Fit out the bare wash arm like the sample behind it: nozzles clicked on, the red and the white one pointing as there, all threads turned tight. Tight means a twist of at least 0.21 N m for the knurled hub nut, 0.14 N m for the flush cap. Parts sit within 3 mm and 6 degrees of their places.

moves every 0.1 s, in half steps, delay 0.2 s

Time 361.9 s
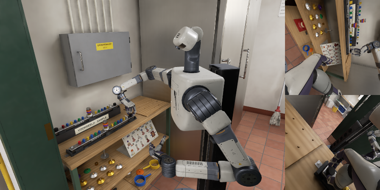C520 R468653563500600500593500463028t512523624i524564625m504568625r490541557l478541552e515576590 L514652465523474594566434465096t515512623i521394624m504394625r487393622l472396602e600641392

R501450502i499505500m501504500l501500502
R500452500t501500500r500500502l501500502
R500462500m501500500r500500502
R500480500500498500500i500499500r500500502l500500502
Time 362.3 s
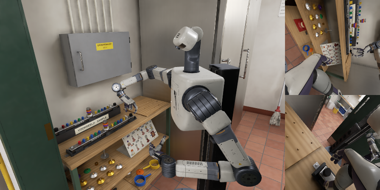C520 R468644564500600500593500463061t514509625i524585625m506584626r490540563l479540556e517574591 L514652465523474594566434465096t515512623i521394624m504394625r487393622l472396602e600641392

Rr500500502l500500502
hold
hold
hold
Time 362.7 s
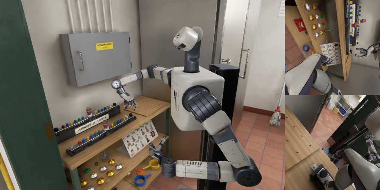C520 R468641564500600500593500464060t514509624i523584625m506584626r490540566l479539560e518574591 L514652465523474594566434465096t515512623i521394624m504394625r487393622l472396602e600641392

Rt500497501i499504501m499494498
Rt501490501i497511501m499478488
Rt501484499i494517499m499465470
Rt500483498i493516497m500468457
Rt500488498
hold
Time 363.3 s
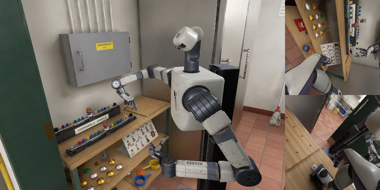C520 R468641564500600500593500464064t515497625i519599626m505554603r490540566l479539560e518574591 L514652465523474594566434465096t515512623i521394624m504394625r487393622l472396602e600641392

Rm501498493
Rm501500495
hold
Rm500501498
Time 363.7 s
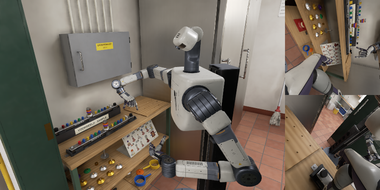C520 R468641564500600500593500464071t515488623i515605623m506543577r490540566l479539560e518574591 L514652465523474594566434465096t515512623i521394624m504394625r487393622l472396602e600641392

hold
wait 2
R510498511500494500500t500503501i500494502e506488503 Le498488501
R520498526500488500500t500511501i500482502
R531500542500478500500t500511501
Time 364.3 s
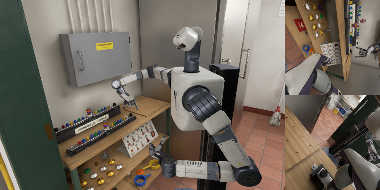C520 R469640564500600500594500465070t515488623i515604624m506544574r490540566l479539560e518573591 L514652465523474594566434465096t515512623i521394624m504394625r487393622l472396602e600640392

R540500556500470500500t500512500i500488500
R541500566500466500500t500511500i500491500
R538500573500462500500t500512500i500496500
R529502573500460500500t500506500i500496500
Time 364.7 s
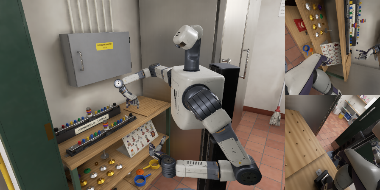C520 R476640575500600499599500484046t515504624i515585626m506544574r490540566l479539560e525571594 L514652465523474594566434465096t515512623i521394624m504394625r487393622l472396602e600639392

R522504572500460500500t500504500
R515508571502460499500i500497500
R507510569502460499500t501512499i501488499m500500498r500500498l500500498
R496510570500460500500t500503500i500496500m500499500r499500500l500500499
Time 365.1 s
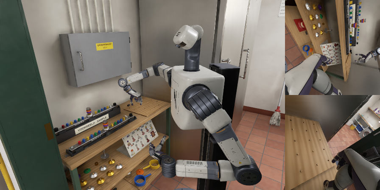C520 R481641588500600499600500509037t515510624i515582626m506544574r490540566l479539560e532570595 L514652465523474594566434465096t515512623i521394624m504394625r487393622l472396602e600639392

R489512569500460500500t500499500i500503500m500500501r500500501l500500501
R480514569500460500500i499507500l500500501
R473516566500460500500
R464518564500460500500
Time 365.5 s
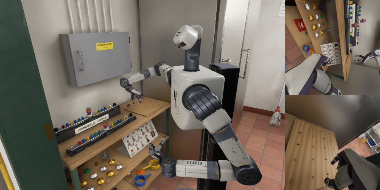C520 R480643603501600499593500536032t515514624i516578625m506543574r490540566l478539559e533570596 L514652465523474594566434466096t515512623i521394624m504394625r487393622l472396602e600639392

R454520563500460500500
R445522563501460502500
R438524559501460502500
R441522551501464502500e456508489
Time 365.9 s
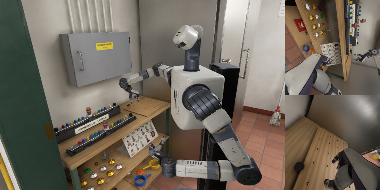C520 R472647616501600498579500561035t515513624i515581625m506544575r490540566l478539560e528572594 L514652465523474594566434466096t515512623i521394624m504394625r487393622l472396602e600639392

R445518542500470500500e457506486
R458512531501480502500
R472510519503488501500
R487504509503494501500
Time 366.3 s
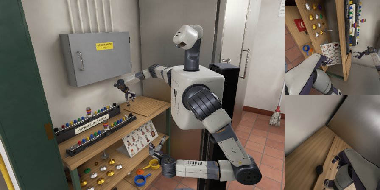C520 R460652627502600498561500579035t515513624i515581625m506544575r490540566l478539560e519574592 L514652465523474594566434466096t515512623i521394624m504394625r487393622l472396602e600639392

hold
R499500498
hold
hold
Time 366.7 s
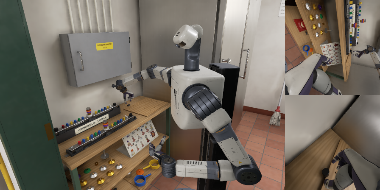C520 R458652629502600499559499581035t515513624i515581625m506544575r490540566l478539560e518574591 L514652465523474594566434466096t515512623i521394624m504394625r487393622l472396602e600639392

R500502500498512501500
R500504500498524501500
R500504500500530500500
R499504498500530500500
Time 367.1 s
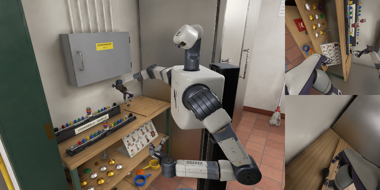C520 R458652628501600498565500576035t515513624i515581625m506544575r490540566l478539560e516575591 L514652465523474594566434465096t515512623i521394624m504394625r487393622l472396602e600639392

R499504498500530500500
R500502500500528500500
R500502500
R500500500500506500500
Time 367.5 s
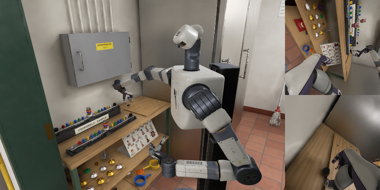C520 R458653628501600498580500560035t515513624i515581625m506544575r490540566l478539560e511577588 L514652465523474594566434466096t515512623i521394624m504394625r487393622l472396602e600639392

R500500500
hold
hold
R500510500t500506500i500495500
R500518500
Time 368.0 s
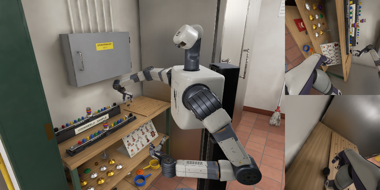C520 R458653628501600498582500558035t515513624i515581625m506544575r490540566l478539560e510577587 L514652465523474594566434465096t515512623i521394624m504394625r487393622l472396602e600639392

R500524500i500495500
R500524500t500504500i500495500
R500520500t500504500i500495500
R500516500i500495500
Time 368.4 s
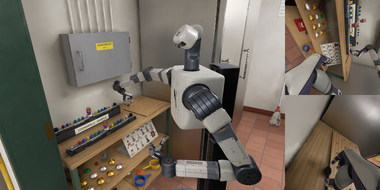C520 R458657628501600498582500558026t515518624i515576625m506544575r490540566l478539560e509579587 L514652465523474594566434466096t515512623i521394624m504394625r487393622l472396602e600639392

Rt500504500i500495500
R500504500t500504500i500495500
Rt500504500i500495500
Rt499504500i500495500
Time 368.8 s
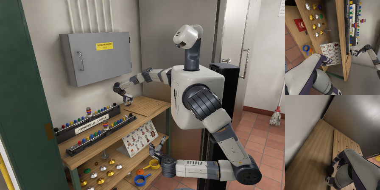C520 R458660628501600498582500558019t515522624i515570625m506544575r490540566l478539560e508580586 L514652465523474594566434465096t515512623i521394624m504394625r487393622l472396602e600639392

Rt499505500i500494500
Rt500505500i501494500
Rt500505500i501493500
Rt501503499i501495499
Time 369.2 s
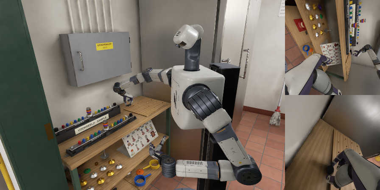C520 R458659628501600499582500558013t515527625i515567626m506544575r490540566l478539560e508580586 L514652465523474594566434465096t515512623i521394624m504394625r487393622l472396602e600639392

Rt501508498i501490497m500500498r500500498l501500498
R498504501t501513496i502486495m500500497r500500497
Rm500500497r500500497l501500497
R498502501500500500500t500514496i502486496m500500497r500500497
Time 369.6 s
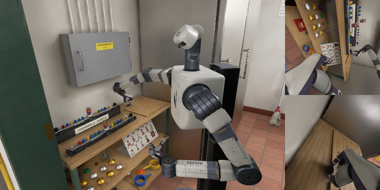C520 R458660628501600499582500558011t515528624i515565626m506544573r490540565l479539558e508580586 L514652465523474594566434465096t515512623i521394624m504394625r487393622l472396602e600639392

Rm500500497r500500497l501500497
Rm500500497r500500497
R500494500t501513496m500500497r500500497l500500498
R500480500m500500497r500500497l500500498
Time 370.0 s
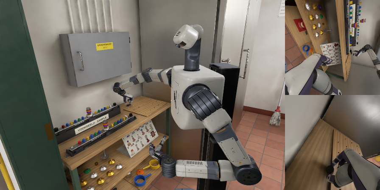C520 R458660628501600499582500558010t515529624i515565625m507544570r490540561l479539555e508580586 L514652465523474594566434465096t515512623i521394624m504394625r487393622l472396602e600639392

R508468494507500505500t501511497i502487496m500500497l500500498
R521464480521500514500t501507499i501491498m500500497r500501498l500501498
R534470471529500521500t501506499i501493498l500501499
R537478467531500524500i501492498r499502500l500501500
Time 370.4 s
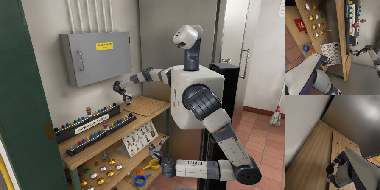C520 R459655627499600502582500558010t515529624i515565626m507544566r491540558l479539553e515576590 L514652465523474594566434465096t515512623i521394624m504394625r487393622l472396602e600639392

R534492466533500524500t501509498i501491498r499502500l500501500
R532504467532500522500t501511497i502490497r499502499
R532514467532500522500t500509498i501491498m500501499l500501499
R535520468532500522500t500507498i501493498
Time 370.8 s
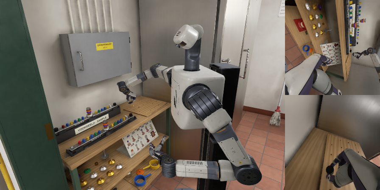C520 R466651622482595525582500558011t515528624i515565626m507544564r490542558l478541552e529573595 L514652465523474594566434465096t515512623i521394624m504394625r487393622l472396602e600639392

R529520474526500520500m500500501r500500501l500500501
R518514482515500512500
R507508492507500505500t501507499
hold
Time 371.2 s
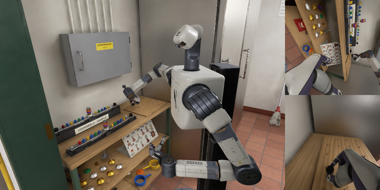C520 R471654617469584544581500558011t515528624i515565626m507545564r490543557l478541552e532573595 L514652465523474594566434465096t515512623i521394624m504394625r487393622l472396602e600639392

hold
hold
R500508500
R500516500
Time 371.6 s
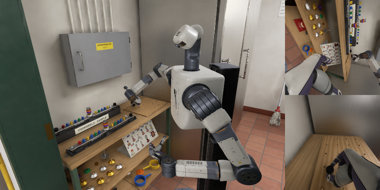C520 R472655616468583545581500558011t515528625i515565625m507544565r490542558l478541553e532573595 L514652465523474594566434465096t515512623i521394624m504394625r487393622l472396602e600639392

R500518500
R500514500
R500508500
R500504500
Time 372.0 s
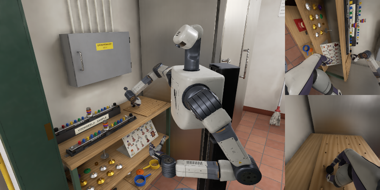C520 R472658616468583545581500558011t515528625i515565625m507544565r490542558l478541553e531574595 L514652465523474594566434466096t515512623i521394624m504394625r487393622l472396602e600639392

R500502500
hold
hold
Rt500504499i501496499
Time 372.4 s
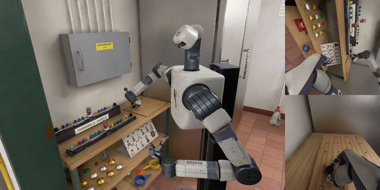C520 R472659616468583545581500558011t515528625i515565625m507544565r490542558l478541553e531574595 L514652465523474594566434465096t515512623i521394624m504394625r487393622l472396602e600639392

Rt499500500i500499500
Rt500498500i500502500
Rt500496500i500504500
Rt500490500i500510500m500500502r500500502l500500501
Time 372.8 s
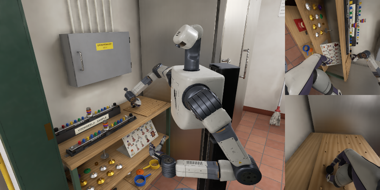C520 R472659616468583545581500558013t515527625i515566626m507545565r490542558l478541553e531574595 L514652465523474594566434465096t515512623i521394624m504394625r487393622l472396602e600639392

Rt500482500i500518500r500500503l500500503
Rt500486500i500514500m500500506r500498505l501498505
Rm499500506r500498504
Rm499500505r500498503l500500502
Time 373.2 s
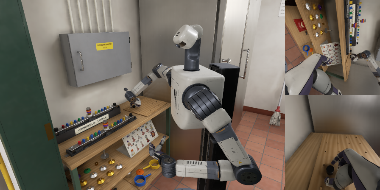C520 R472659616468583545581500558036t515512625i515582626m507544568r490542561l478541556e531574595 L514652465523474594566434465096t515512623i521394624m504394625r487393622l472396602e600639392

Rm500499503r500500502l500500502
Rr500500502
hold
Rm500500501
hold
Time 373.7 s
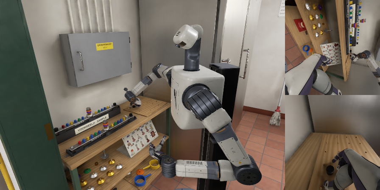C520 R472659616468583545581500558039t515509625i515584626m506543574r490540566l478539559e531574595 L514652465523474594566434465096t515512623i521394624m504394625r487393622l472396602e600639392

R500494500
R500482500
R500474500494500497500
R499472503482500487500
R498474505471500479500
R497474506467500476500
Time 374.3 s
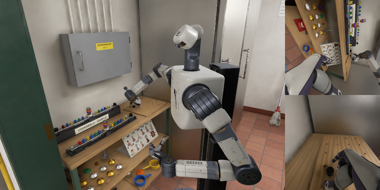C520 R472655616469585543581500558039t515509625i515584626m506543574r490540566l478539559e533572595 L514652465523474594566434465096t515512623i521394624m504394625r487393622l472396602e600639392

R496476505467500476500
R496474505467500476500
R496474505467500476500
R496476505467500476500
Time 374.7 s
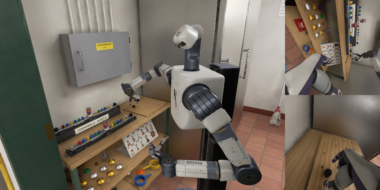C520 R472650616485596522581500558039t515509625i515584626m506543574r490540566l478539559e532571595 L514652465523474594566434465096t515512623i521394624m504394625r487393622l472396602e600639392

R496482505473500483500
R496490502485500490500
R499496503495500496500
hold
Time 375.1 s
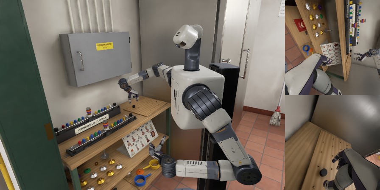C520 R472646616499600501582500558039t515509625i515584626m506543574r490540566l478539559e529572595 L514652465523474594566434466096t515512623i521394624m504394625r487393622l472396602e600639392

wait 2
Rt500499500i500501500
Rt500495500i502507500m499501511
Rt500487500i505514500m498511532
Rt500482499i506518499m499539547
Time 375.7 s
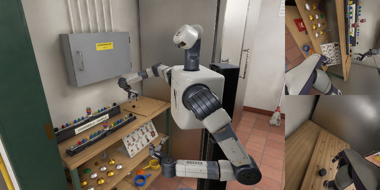C520 R472646616500600500582500558040t515509625i515585626m506543575r490540566l478539559e528572595 L514652465523474594566434465096t515512623i521394624m504394625r487393622l472396602e600639392

Rt500484498i506512499m501559537
Ri504507498m502546517
Rm502527501
Rm500510499
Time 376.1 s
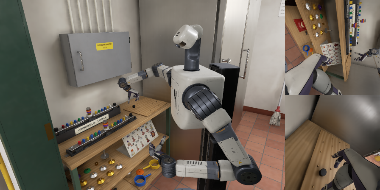C520 R472646616500600500582500558092t515490624i522604625m505590626r490540566l478539559e528572595 L514652465523474594566434465096t515512623i521394624m504394625r487393622l472396602e600639392

hold
hold
hold
hold
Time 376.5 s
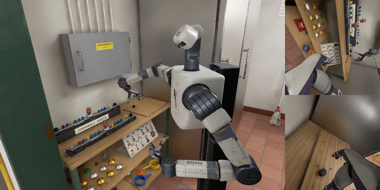C520 R472646617500600500582500558096t515488623i523606624m506606625r490540566l478539559e528572595 L514652465523474594566434465096t515512623i521394624m504394625r487393622l472396602e600639392

R500502500500484500500t500510502i500492502m500494500
R500506500500468500500t500516502i500483502m500488500
R502506499500460500500t500514501m500488500
R500506500500460500500t500510500i500489500m500488500
R500506500500460500500t500508499i500490499m500488500
